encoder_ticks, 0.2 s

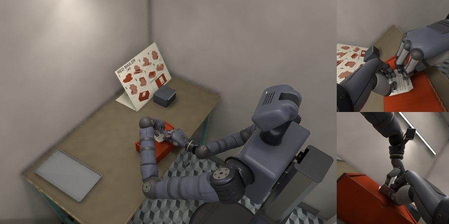R joints 23 11 -69 103 -61 -62 76, 521 71 920, 81 12 -57, 55 14 82, 0, tips 15 38 124, 21 51 125, 4 49 125, -12 46 121, -28 49 109. L joints 51 27 -47 86 73 -74 -37, 573 70 908, 5 -1 -100, -24 97 -2, 12, tips 12 -36 122, 20 -60 123, 4 -65 124, -12 -68 122, -27 -70 109. Torso joints 704. Base. Camera -58 681 2019, 47 -50 -73, -72 -70 2
2312,2177,1263,3225,1357,1342,2917,0,15,38,124,21,51,125,4,49,125,-12,46,121,-28,49,109,2630,2351,1510,3025,2874,1210,1630,12,12,-36,122,20,-60,123,4,-65,124,-12,-68,122,-27,-70,109,704,0,0,2048

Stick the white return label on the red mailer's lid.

2314,2176,1264,3227,1360,1342,2914,0,15,45,122,20,45,124,4,47,124,-12,46,121,-28,49,109,2618,2366,1493,3050,2876,1215,1646,20,15,-30,124,21,-65,125,4,-66,124,-12,-62,122,-27,-63,109,703,0,0,2048
